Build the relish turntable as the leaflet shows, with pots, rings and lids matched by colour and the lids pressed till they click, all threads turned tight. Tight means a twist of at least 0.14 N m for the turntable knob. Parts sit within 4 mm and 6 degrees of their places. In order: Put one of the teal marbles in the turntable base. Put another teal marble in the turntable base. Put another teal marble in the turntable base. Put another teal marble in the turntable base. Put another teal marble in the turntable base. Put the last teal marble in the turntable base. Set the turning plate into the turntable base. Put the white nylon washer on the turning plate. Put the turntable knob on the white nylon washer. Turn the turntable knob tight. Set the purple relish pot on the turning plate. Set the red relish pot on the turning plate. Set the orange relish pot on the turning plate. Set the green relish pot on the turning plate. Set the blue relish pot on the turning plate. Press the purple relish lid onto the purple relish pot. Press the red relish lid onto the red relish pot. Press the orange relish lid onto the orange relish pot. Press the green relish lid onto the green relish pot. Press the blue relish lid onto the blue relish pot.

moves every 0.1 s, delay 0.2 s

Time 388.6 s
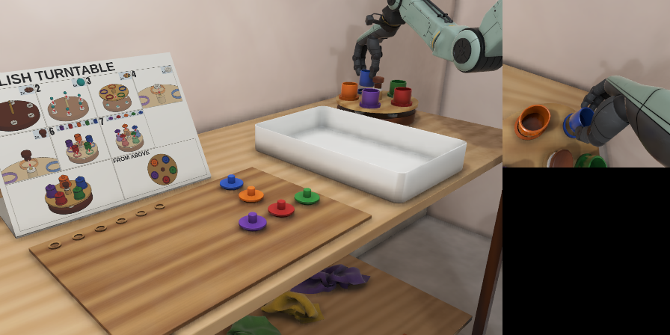C522 R591579641500600500468500595042t520526648i531586649m508589650r487552568e629546535

R500500500
hold
R500500500
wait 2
R500500500501500499500
R500501499502500498500
R499505499503500496500
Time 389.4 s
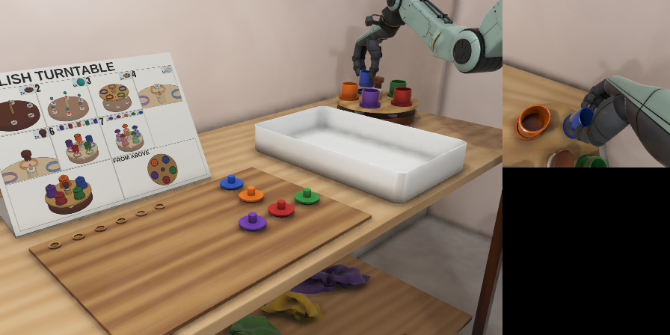C522 R591579641501600501468499595042t520526648i531586649m508589650r487552568e629546535

R499509499503500496500
R499511499
R499511500501500499500
R500509500
R500506500
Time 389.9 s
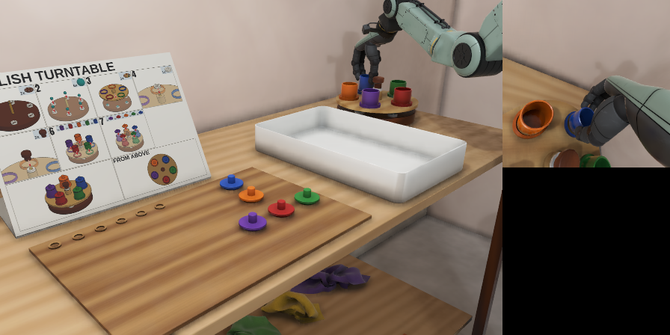C522 R591584641506600505468497595042t520526648i531586649m508588650r487552568e629548532

R500503500
hold
R500503500
hold
hold
